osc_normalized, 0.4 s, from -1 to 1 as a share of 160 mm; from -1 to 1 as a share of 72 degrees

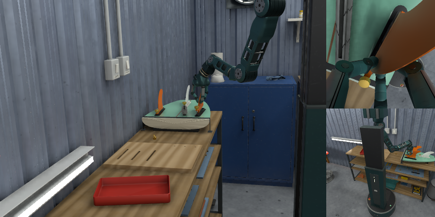R 423 -359 154, 7 -10 -99, -99 15 -8, 1, tips 0 -13 152, 7 4 150, -5 3 152. Base. Camera 202 1680 587, 21 -95 -22, -98 -20 -4

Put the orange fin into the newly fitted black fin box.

[-0.019, 0.000, -0.013, 0.000, 0.000, 0.000, 1.00, 0.000, 0.000, 0.000, 0.000, 0.000, 0.000, 0.000, 0.000, 0.006, 0.000, 0.000, 0.000]
